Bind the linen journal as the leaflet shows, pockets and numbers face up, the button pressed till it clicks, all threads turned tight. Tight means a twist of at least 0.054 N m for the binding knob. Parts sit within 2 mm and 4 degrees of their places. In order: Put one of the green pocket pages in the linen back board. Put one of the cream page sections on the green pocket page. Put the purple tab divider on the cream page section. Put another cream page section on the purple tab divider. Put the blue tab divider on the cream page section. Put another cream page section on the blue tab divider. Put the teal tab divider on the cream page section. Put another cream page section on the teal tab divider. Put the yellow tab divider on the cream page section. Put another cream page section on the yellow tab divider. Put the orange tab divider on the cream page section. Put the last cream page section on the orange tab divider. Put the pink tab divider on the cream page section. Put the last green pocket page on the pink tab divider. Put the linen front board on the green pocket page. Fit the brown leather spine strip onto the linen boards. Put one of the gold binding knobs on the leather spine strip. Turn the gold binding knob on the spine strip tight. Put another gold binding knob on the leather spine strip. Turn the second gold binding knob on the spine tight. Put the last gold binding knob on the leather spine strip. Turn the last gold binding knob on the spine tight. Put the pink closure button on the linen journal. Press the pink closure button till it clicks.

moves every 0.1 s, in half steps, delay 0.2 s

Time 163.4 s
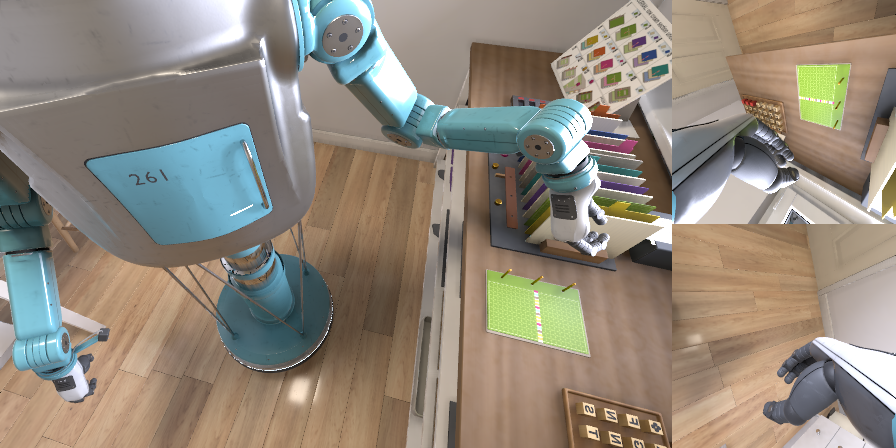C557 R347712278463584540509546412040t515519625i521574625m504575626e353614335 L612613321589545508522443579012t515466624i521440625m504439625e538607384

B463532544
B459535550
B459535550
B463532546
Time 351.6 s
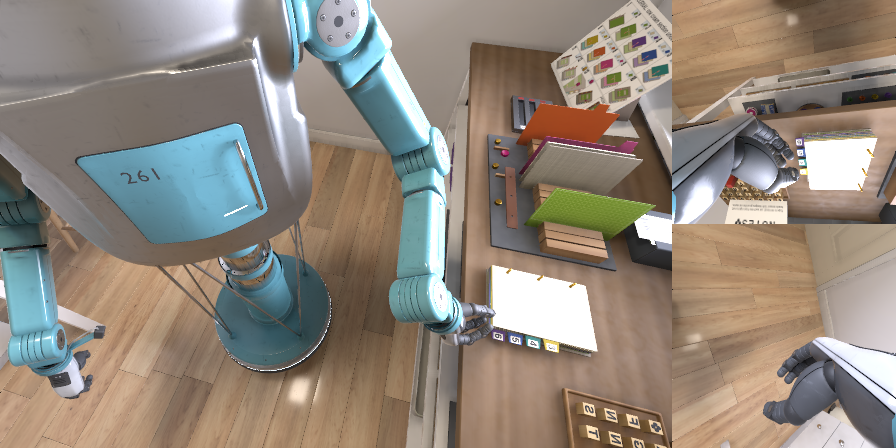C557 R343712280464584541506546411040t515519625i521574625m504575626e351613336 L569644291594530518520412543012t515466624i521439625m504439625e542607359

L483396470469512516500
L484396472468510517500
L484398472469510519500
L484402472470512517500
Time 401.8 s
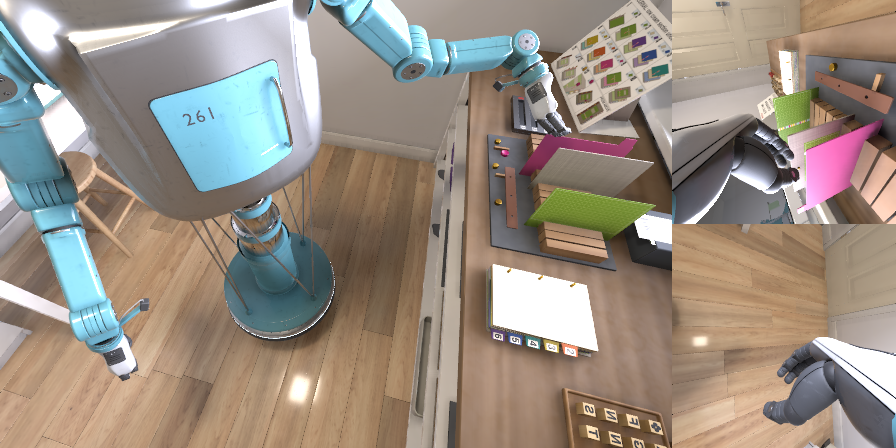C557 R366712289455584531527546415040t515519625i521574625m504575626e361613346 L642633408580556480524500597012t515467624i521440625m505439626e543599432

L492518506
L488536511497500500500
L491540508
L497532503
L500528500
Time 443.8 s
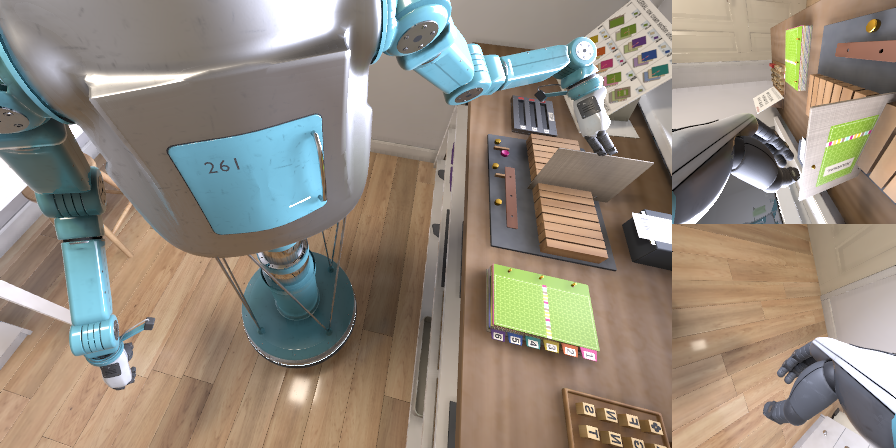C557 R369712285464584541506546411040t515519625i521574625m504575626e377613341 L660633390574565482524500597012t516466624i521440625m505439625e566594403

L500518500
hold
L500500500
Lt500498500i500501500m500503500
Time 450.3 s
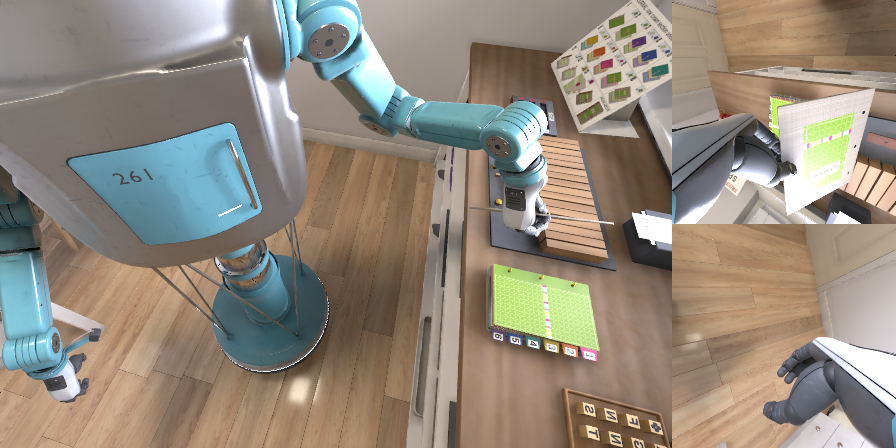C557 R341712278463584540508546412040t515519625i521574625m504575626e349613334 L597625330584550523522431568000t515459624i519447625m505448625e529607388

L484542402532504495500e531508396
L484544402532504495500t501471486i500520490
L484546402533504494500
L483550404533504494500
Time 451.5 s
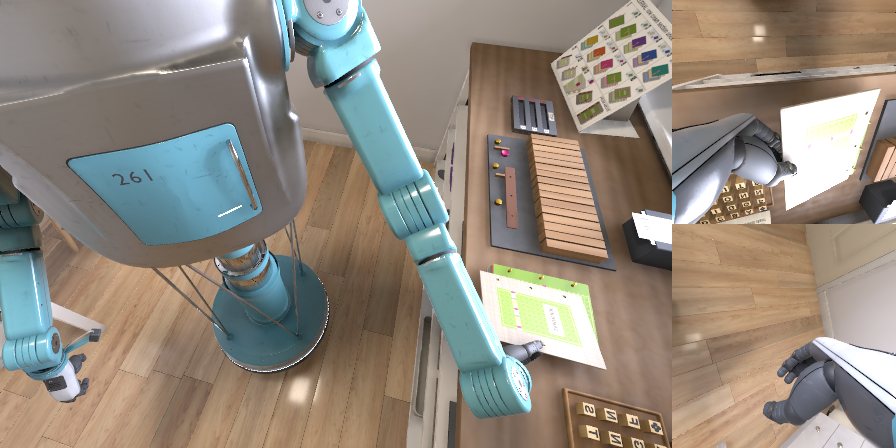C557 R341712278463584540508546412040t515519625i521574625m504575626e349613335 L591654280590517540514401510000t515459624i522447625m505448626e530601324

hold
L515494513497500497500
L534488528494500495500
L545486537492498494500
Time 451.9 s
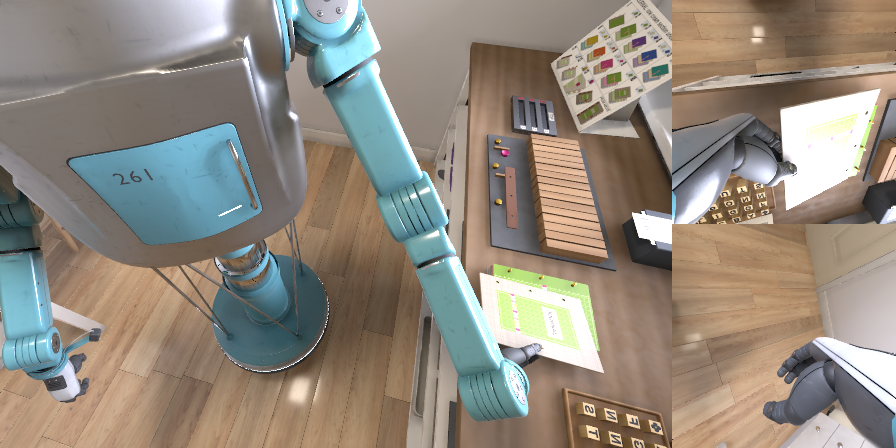C557 R341712278463584540508546412040t515519625i521574625m504575626e349613335 L591655279590517539514402510000t515459624i522447625m505448626e529600322

L549488538495498493500
L545498534498500496500
L537508530
L522522518
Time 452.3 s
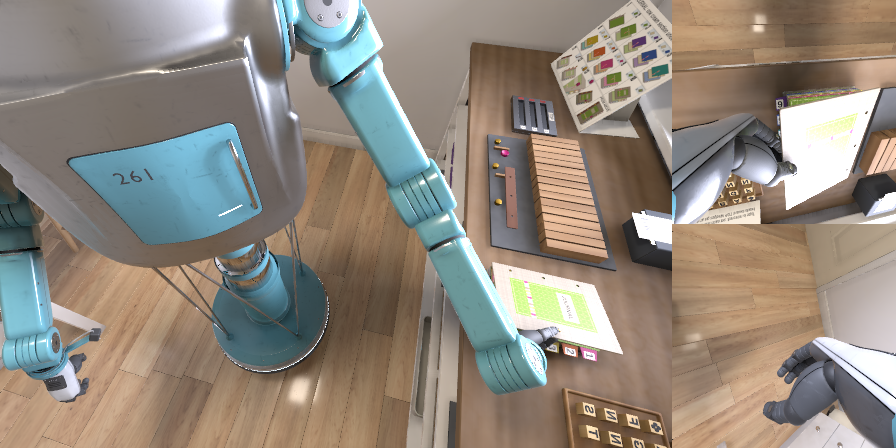C557 R341712278463584540508546412040t515519625i521574625m504575626e349613335 L601652287591515540509402515000t515459624i522447625m505448626e535602330

L506528505
L498518499
hold
hold
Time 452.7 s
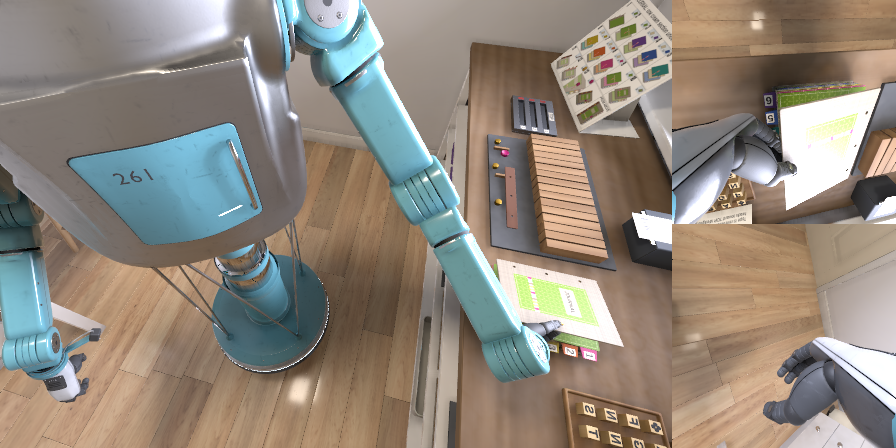C557 R341712278463584540508546412040t515519625i521574625m504575626e349613335 L605657290591514540509402515000t515459624i522447625m505448626e536602331

hold
hold
L502500501
hold
hold
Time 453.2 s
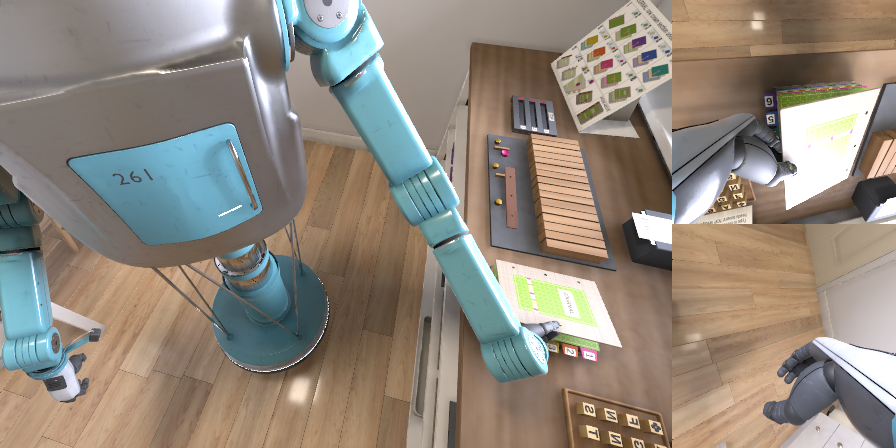C557 R341712278463584540508546412040t515519625i521574625m504575626e349613335 L605657290591515539509402515000t515459624i522447625m505448626e536602331

hold
L502506501498500499500
L503512503
L502512501497500500500
L500506500496500502500
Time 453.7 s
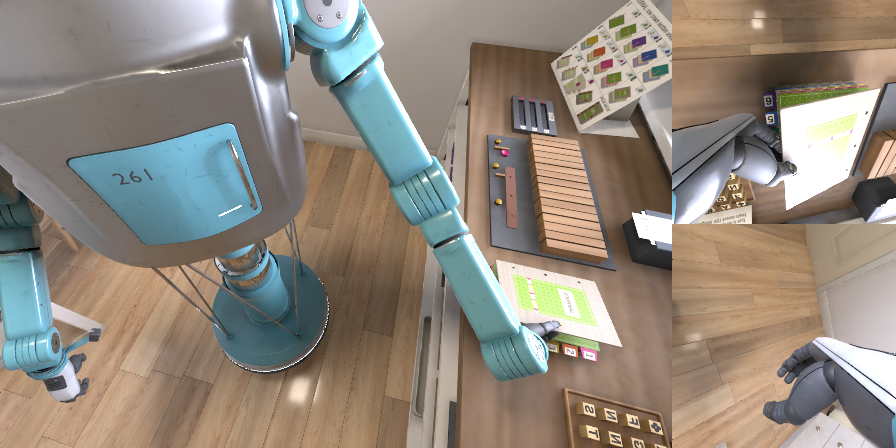C557 R341712278463584540508546412040t515519625i521574625m504575626e349613335 L606658291591515539509402516000t515459624i522447625m505448626e536602331

L502502501496500502500
L502500501496500502500
L500500500494500501500
L499500502
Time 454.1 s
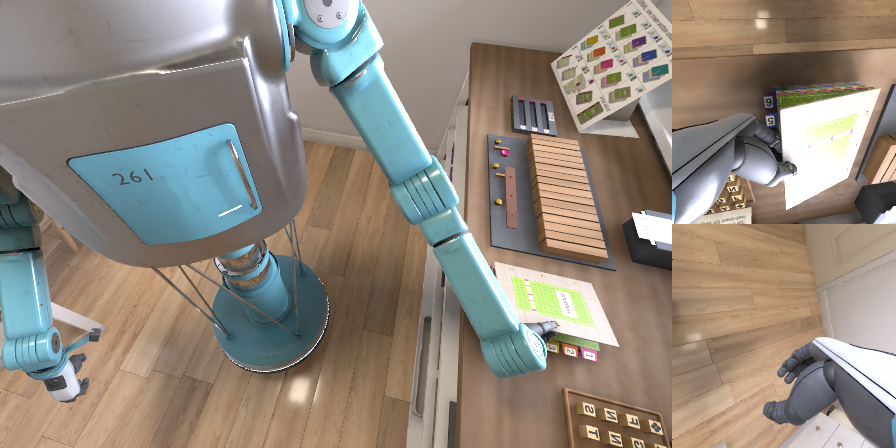C557 R341712278463584540508546412040t515519625i521574625m504575626e349613335 L606659291591517539510402518000t515459624i522447625m505448626e536602332

L500498503494500501500
L500496503
L502496501497500500500
hold
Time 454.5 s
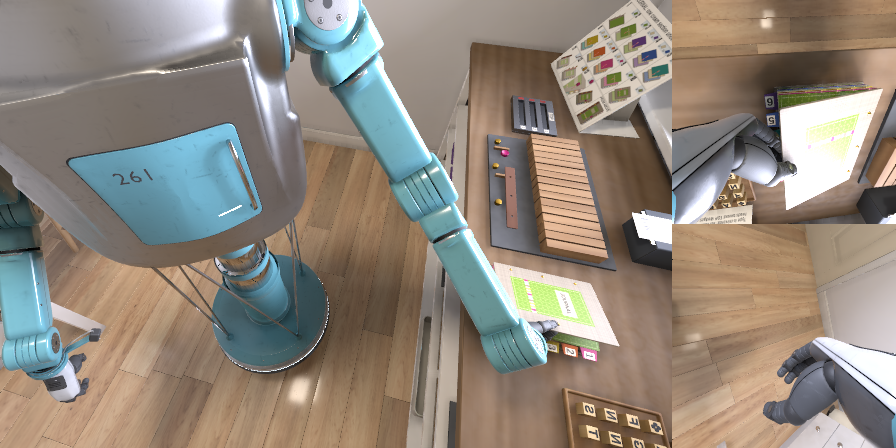C557 R341712278463584540508546412040t515519625i521574625m504575626e349613335 L606659291590519538511403522000t515460624i522447625m505448626e536603334

hold
L500500500500500500500
Lt501477490i498514494m500509495
Lt500492497i499505498m500503498
Lt500501500i500499500m500499500
Lt500501500i500499500m500499500
Lt500501500i500498500m500498500
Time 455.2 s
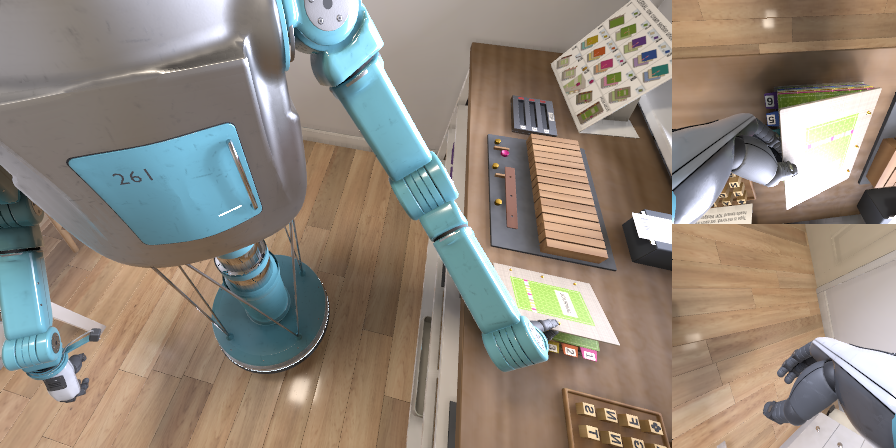C557 R341712278463584540508546412040t515519625i521574625m504575626e349613335 L606659291590519538511403523000t516461624i522446625m505447626e537603335

Lt500502500i500498500m500498500
Lt500505500i500495500m501493500
Li500494500m500494500
hold
Li499498500
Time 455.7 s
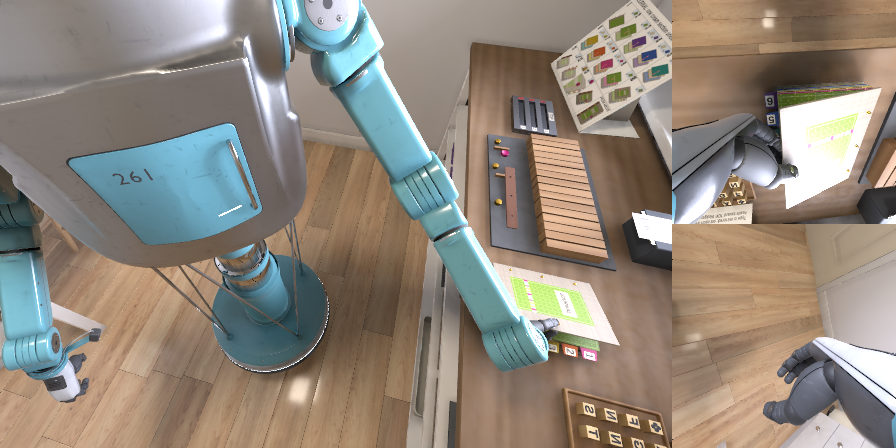C557 R341712278463584540508546412040t515519625i521574625m504575626e349613335 L606659291590519538511403523005t515464624i522443625m505444626e537603335

hold
hold
L494500479
L486498457
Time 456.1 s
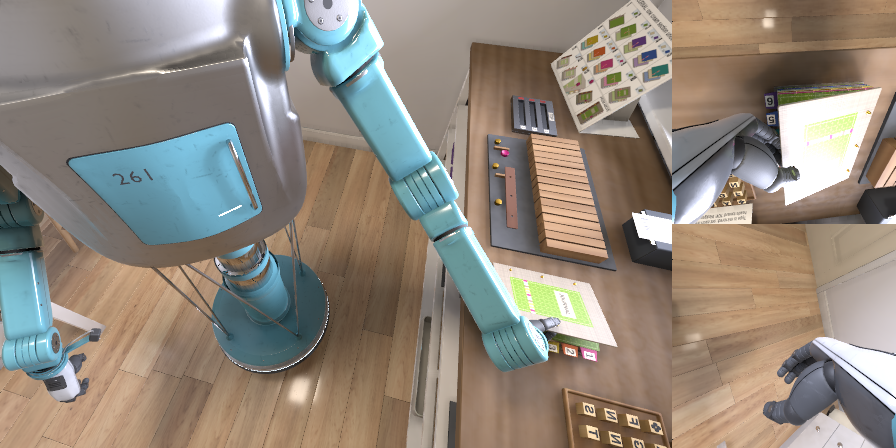C557 R341712278463584540508546412040t515519625i521574625m504575626e349613335 L606659291590519538511403523013t516467624i521438625m505439626e537603335

L477486445
L472474449i500501500
L480460468i500502500
L493452486i500501500
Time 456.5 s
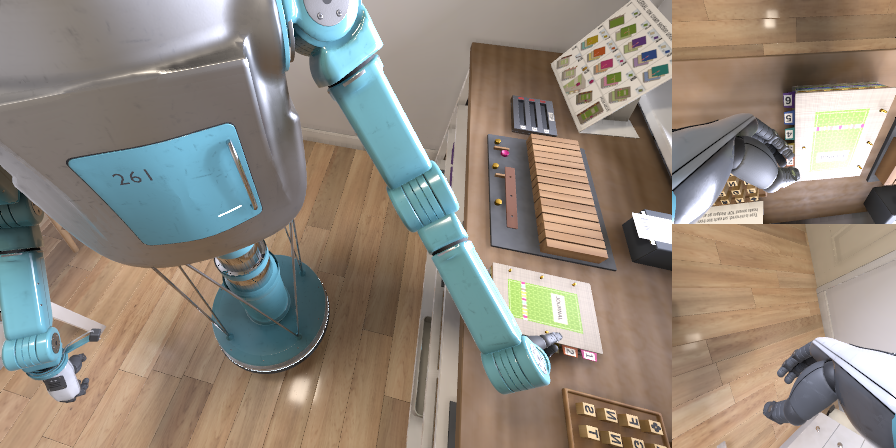C557 R341712278463584540508546412040t515519625i521574625m504575626e349613335 L602656281590519538511403523013t516467624i521438625m505439626e534600326

L500468500
hold
hold
hold
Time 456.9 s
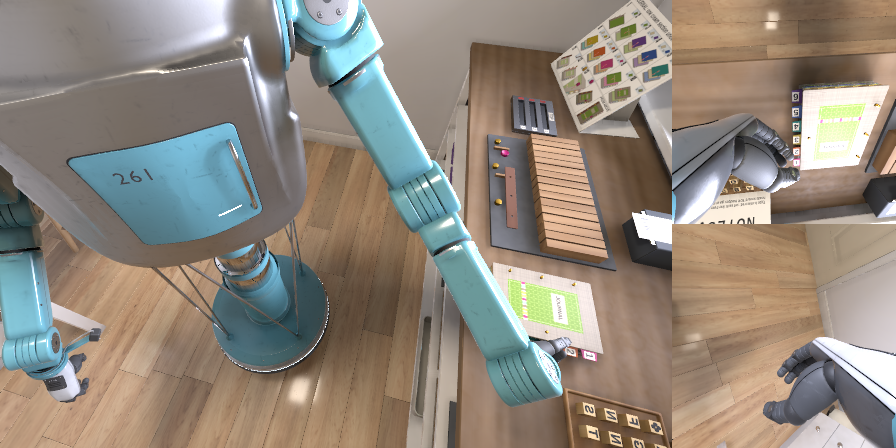C557 R341712278463584540508546412040t515519625i521574625m504575626e349613335 L601649280590519538511403523013t516467624i521440625m505439626e535600327

Lt499501501i500498501m500501499
Lt499511502i499487503m500509492
Lt499526502i497471502m501518475
Lt500538499i495462498m501517460
Lt501535496i496469495m502507461
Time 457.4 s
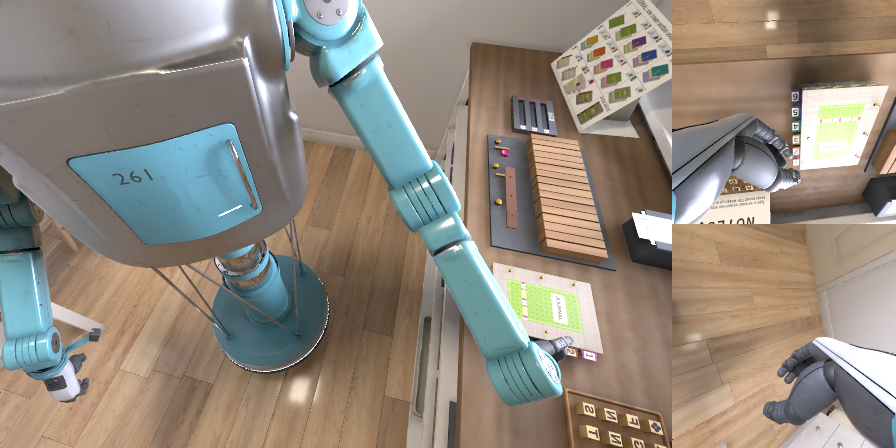C557 R341712278463584540508546412040t515519625i521574625m504575626e349613335 L601649280590519538511403523020t515473626i520431628m505445621e535600327

Lt501522496i497483496m501500477
Lm500499491
Lm500499496
hold
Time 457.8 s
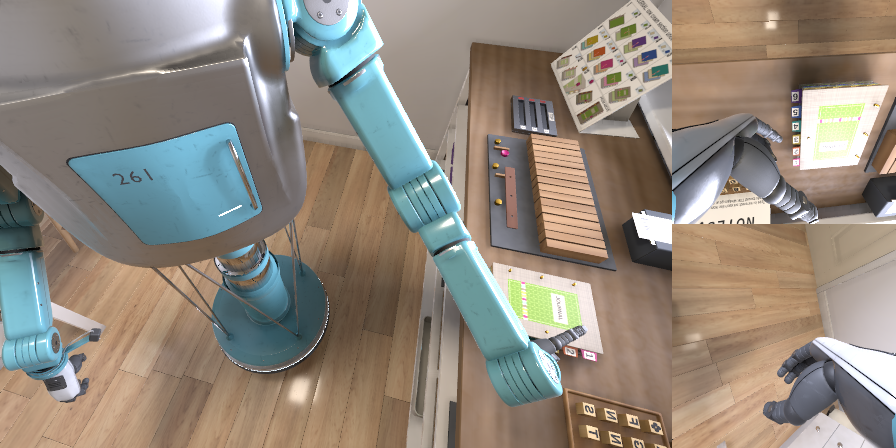C557 R341712278463584540508546412040t515519625i521574625m504575626e349613335 L601649280590519538511403523071t515512623i515394624m506457577e535600327

L494490508500502503500t500490501i500505501
L480472525501504508500t500488502i500510502
L464468548503508513500t500487501i500511501
L447478571505512517500t500490497i500513495
L436492585503512518500t500490490i500511491e495536604
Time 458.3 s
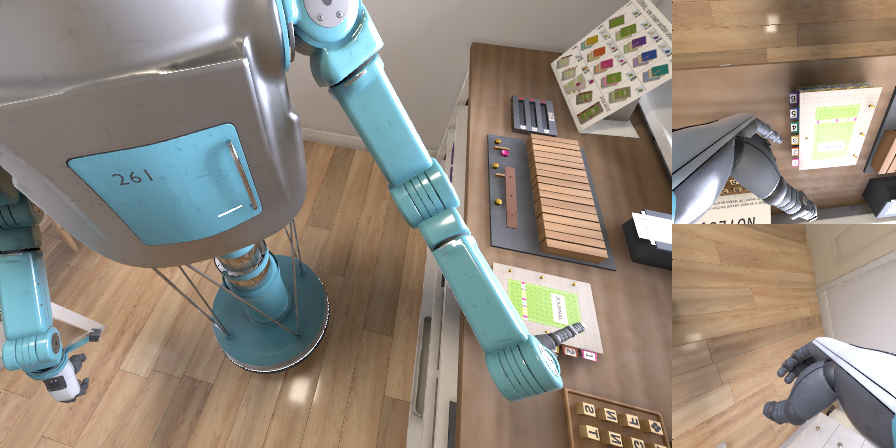C557 R341712278463584540508546412040t515519625i521574625m504575626e349613335 L598645283590523536515404523059t516503625i515402625m506456575e536604336

L432506589503512518500t500488484i500512485
L432516589506512518500t500491486i501511487
L434520588506512518500t501490491i501510492
L434524588506510518500t500495496i500501500m500500499
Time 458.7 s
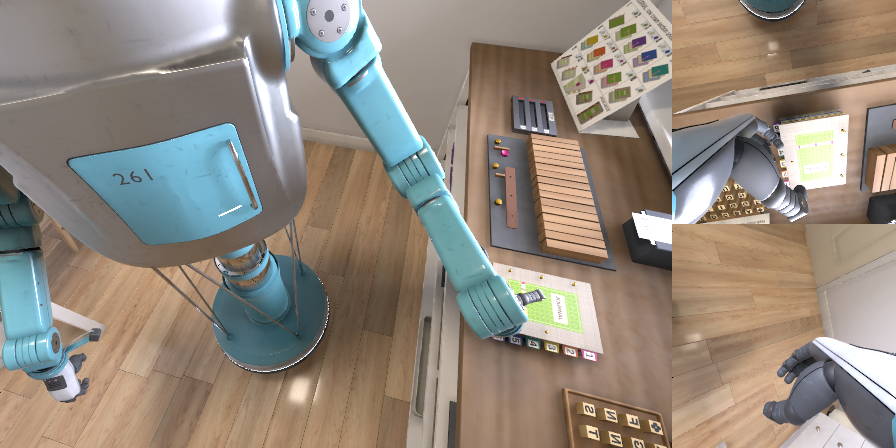C557 R341712278463584540508546412040t515519625i521574625m504575626e349613335 L586645298590533528529406519038t516489616i515417616m506456575e535609354

L435526586506510518500t500500499i500498499
L435528586506510518500t500498499i500502499e472496591
L435530586505510517500i501505497e467490592
L436532585503510515500i500503499m500500501e466484589
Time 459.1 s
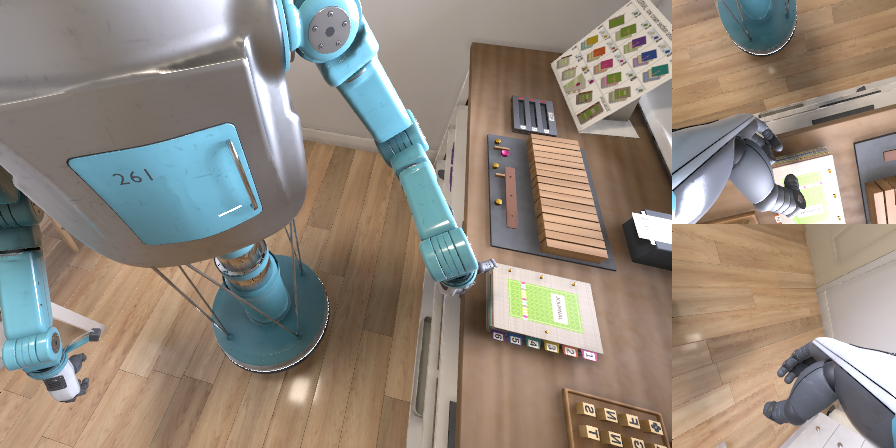C557 R341712278463584540508546412040t515519625i521574625m504575626e349613335 L571650316587544521542410512027t516482607i516424610m506456574e532610375

L436534582503508513500m500501500
L436536582504506508500t500497499i500502499m500500498
L437536580502502504500t500501500i500501500m499500500
L442532571500500503500t500499500i500502500m500500499
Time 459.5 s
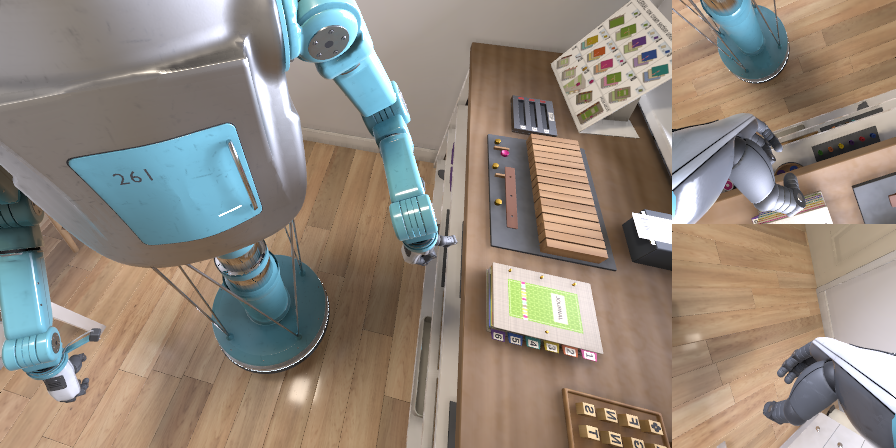C557 R341712278463584540508546412040t515519625i521574625m504575626e349613335 L555658337583553515553416506023t516480606i517427607m506457574e523605399

L453526557t500501501i499498501m500500501
L471518536e473486530
L489508514i500498500m500500501
hold
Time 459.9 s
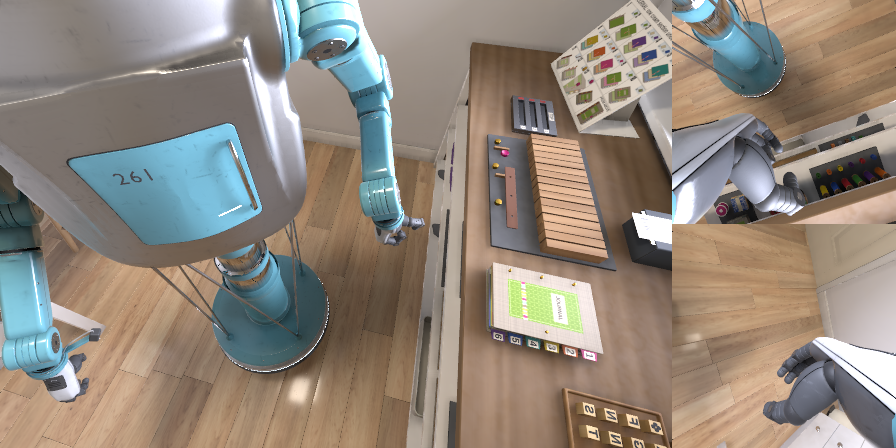C557 R341712278463584540508546412040t515519625i521574625m504575626e349613335 L544664350582555515555416505021t516479606i517429607m506457573e517600408

hold
B500503502
B501511508
L502500501 B502523517
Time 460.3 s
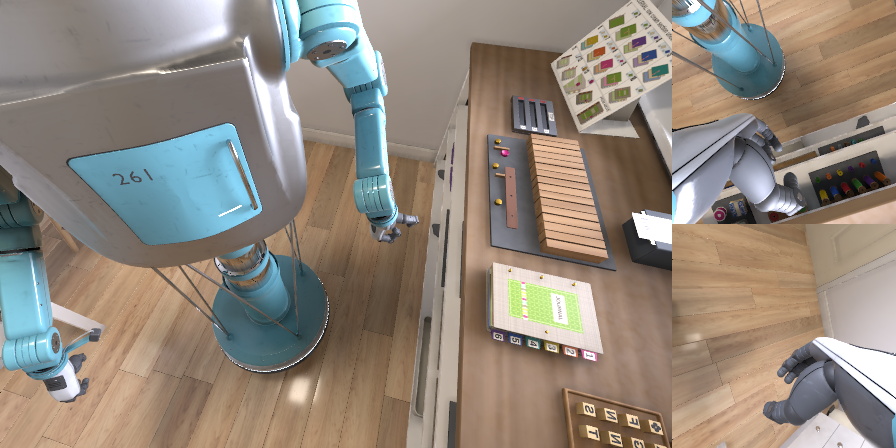C557 R341712278463584540508546412040t515519625i521574625m504575626e349613335 L543665351582555515555416505023t516479607i517427607m506457574e515600410

B503535526
B504545533
B505552539
B505557544
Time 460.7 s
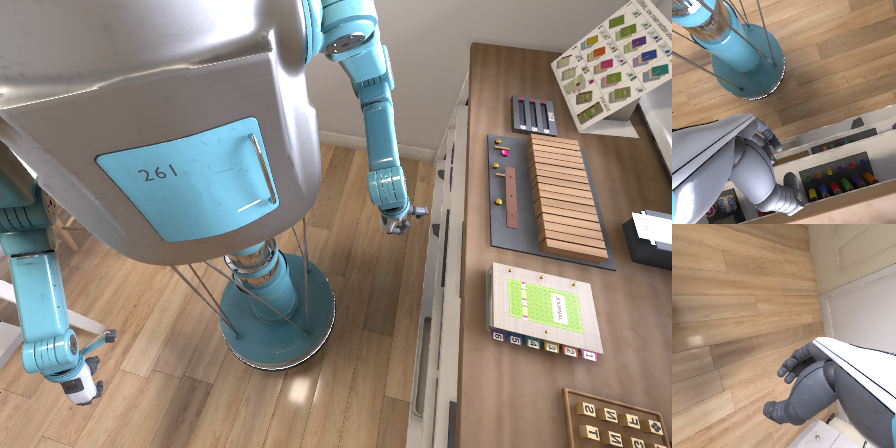C557 R354712276461584539512546412040t515519625i521574625m504575626e359613333 L552665359582555519554416508023t516479607i517427607m506457574e521600416

B504561546
B504562547
B504561546
B504557543
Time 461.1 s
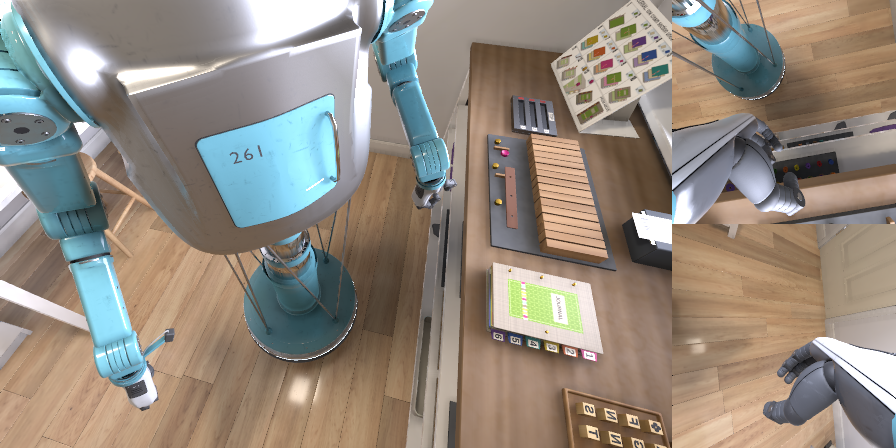C557 R389712274456584533524546414040t515519625i521574625m504575626e386613331 L574665383578555530553416515023t516479607i517427607m506457574e536600435

B504551539
B503543533
B503534526
B502523518
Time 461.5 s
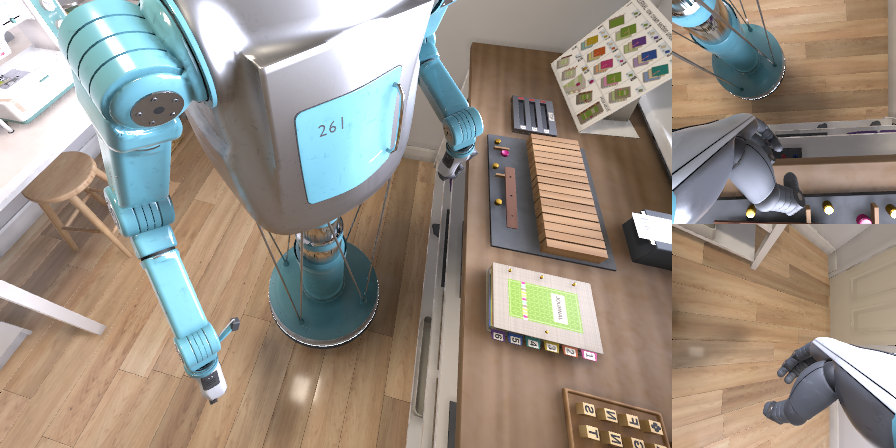C557 R425712277452584527535546418040t515519625i521574625m504575626e414613333 L593665410573555540551417522023t516479607i517427607m506457574e548600456

B501511509
hold
hold
hold
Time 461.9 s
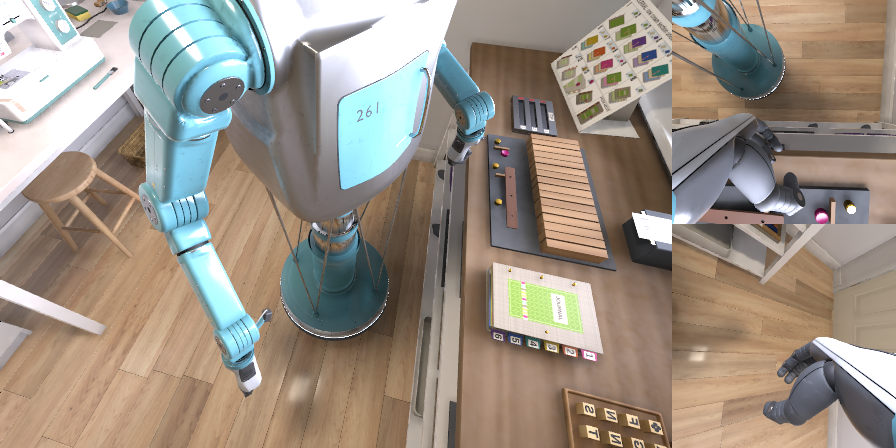C557 R440711280450584524540546421040t515519625i521574625m504575626e426613335 L600665422571555544549417525023t516479607i517427607m506457574e553600466

hold
hold
hold
L502500501
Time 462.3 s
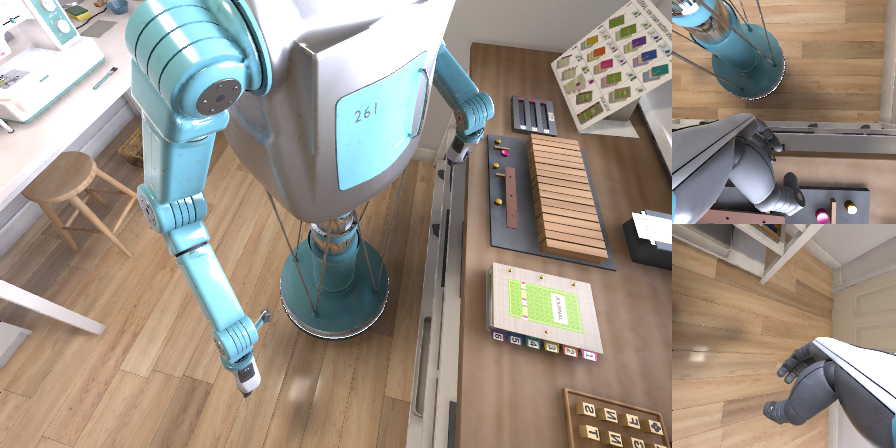C557 R439712279451584524540546421040t515519625i521574625m504575626e426613334 L600665422571555544549416525023t516479607i517427607m506457574e552600466

L517496511499504507500
L533492519497510516500
L552486522495516522500
L563478521494518526500
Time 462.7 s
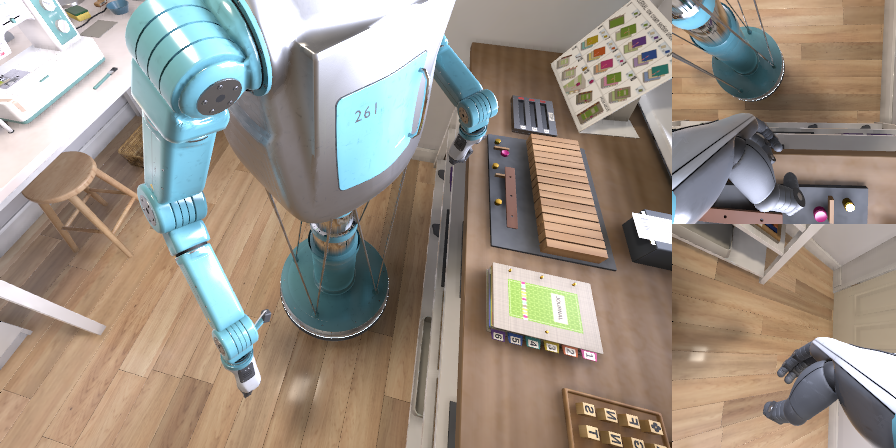C557 R439712279451584524540546421040t515519625i521574625m504575626e426613334 L602664423570557543553418524023t516479607i517427607m506457574e554599467

L568470509494520529500
L568466493496520530500e575478494
L565464478496520530500
L559464466494520529500
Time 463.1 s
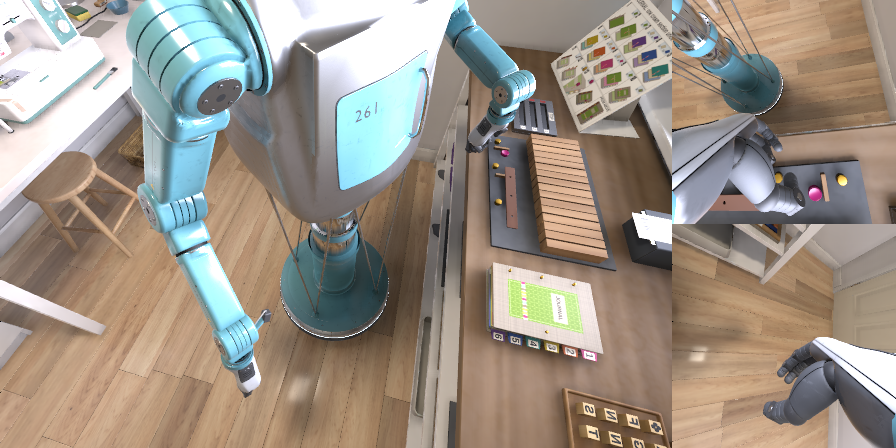C557 R440712279451584524540546421040t515519625i521574625m504575626e426613334 L617659425561574529573434517023t516479607i517427607m506457574e572590470

L552468455494520529500
L544474446494520529500
L535484438494520529500
L526494433494520529500
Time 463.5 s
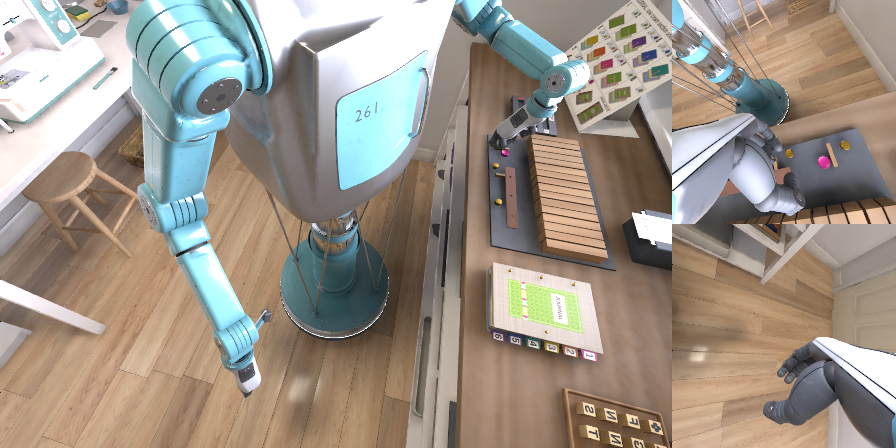C557 R440712279451584524540546421040t515519625i521574625m504575626e426613334 L627653417548585519586450509023t516479607i517427607m506457574e585588465

L516506433494520529500e550516430
L506520433494520529500e546510431
L497532438496520527500e536512431
L489540444493520528500e520522431
